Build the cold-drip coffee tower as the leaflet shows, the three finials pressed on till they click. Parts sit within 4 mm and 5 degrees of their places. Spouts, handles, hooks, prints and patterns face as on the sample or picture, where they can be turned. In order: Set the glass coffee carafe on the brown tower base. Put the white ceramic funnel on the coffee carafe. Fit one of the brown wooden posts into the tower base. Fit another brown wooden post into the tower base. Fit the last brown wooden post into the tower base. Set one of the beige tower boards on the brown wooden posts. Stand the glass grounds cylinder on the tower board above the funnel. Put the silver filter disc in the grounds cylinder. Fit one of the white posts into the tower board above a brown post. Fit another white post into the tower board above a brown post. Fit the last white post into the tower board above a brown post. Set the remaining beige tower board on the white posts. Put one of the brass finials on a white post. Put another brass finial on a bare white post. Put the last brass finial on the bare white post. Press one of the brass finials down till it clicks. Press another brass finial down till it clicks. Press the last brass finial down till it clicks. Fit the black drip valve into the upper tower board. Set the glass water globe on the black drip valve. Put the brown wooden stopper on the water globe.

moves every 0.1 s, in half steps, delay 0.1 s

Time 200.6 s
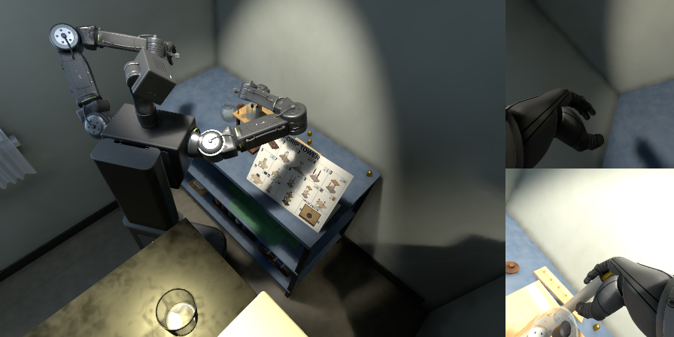C550 R515725554516595527550469580032t513517604i520561605m506562605r492534555l482533549e541676463 L413684567501595532494532406033t512483605i520438606m506438605r491466555l482467550e339636511

R501460498
R500442496e496476494
R498434495i500501500m501500500e497472492
R497434497
R498436499
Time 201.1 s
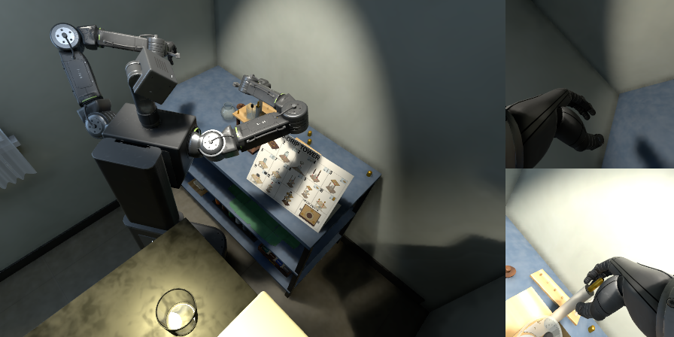C550 R516716554516595526551469581032t513517604i520561605m505562605r492534555l482533549e541673462 L413683567501595532494532406033t512483605i520438606m506438605r491466555l482467550e338636510

R500436500
R502436501
R521442506497496501500
R550450515496494500500
R582466525495490502500e505500482
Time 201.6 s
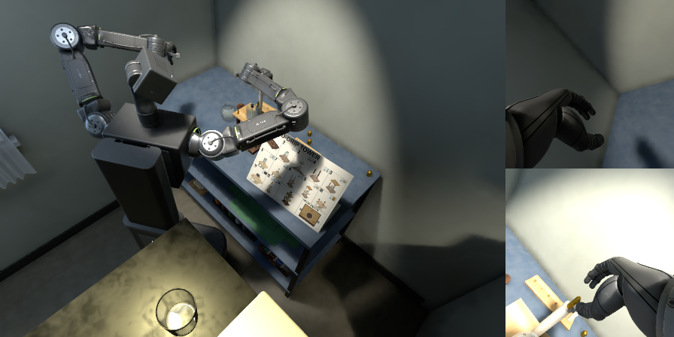C550 R519702555515596525549471582032t513517604i520562605m506562605r492534555l482533549e540669459 L413684567501595532494532406033t512483605i520438606m506438605r491466555l482467550e338636510

R605484534492488503500e505504487
R619502537492488503500
R624516539492488503500
R622530539492488503500
R619542537492488503500
